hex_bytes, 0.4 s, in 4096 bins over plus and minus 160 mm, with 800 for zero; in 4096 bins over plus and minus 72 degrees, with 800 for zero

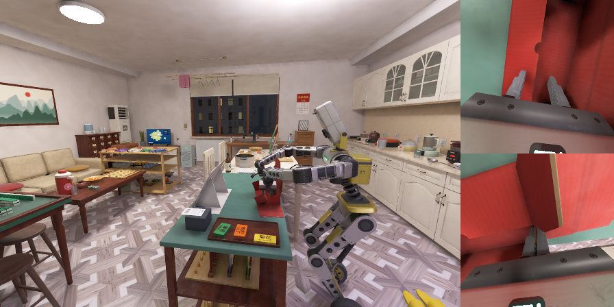R 289 547 1425, 34 94 -3, 8 0 100, 3. L 248 532 1250, 5 93 38, 99 0 -13, 45. Base. Camera 1353, 0 18 98, 100 1 0

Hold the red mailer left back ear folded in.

8057FD81E800800800F8D87C6916648088277F57A3800800800
